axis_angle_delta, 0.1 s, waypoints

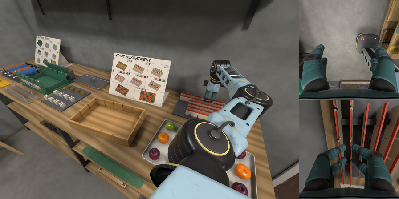R 55 -806 78, 0 -13 -99, -5 99 -13, 12, tips 19 -14 131, 19 14 131, -19 14 131, -19 -14 131. L 320 383 297, 0 0 -100, 0 -100 0, 112, tips 19 66 131, 19 -66 131, -19 -66 131, -19 66 131. Base. Head -62 38. Camera 90 -78 557, 37 -70 -61, -89 -46 0

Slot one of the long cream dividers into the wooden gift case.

right position: 0.1 0.3 -1.5; rotation: 0.13 -0.27 0.95 0.6; gripper: 1.2; thumb: 0.0 0.0 -0.1; middle: 0.0 0.0 0.0; ring: 0.0 0.0 0.0
left position: 0.1 0.1 0.0; rotation: -0.88 -0.47 0.08 0.1
base: 0.0 0.0 0.0
head: 0.1 0.0
